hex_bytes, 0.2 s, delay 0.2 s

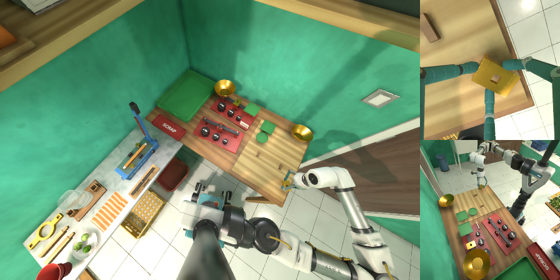R 456 886 82, 0 100 0, 4 0 -100, 40, tips 0 -24 198, 24 13 199, -24 13 199. Camera 935, -1 92 39, 100 1 0

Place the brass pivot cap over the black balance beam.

66B64D7287E77FD875DB68008008007F080980381280C7FE
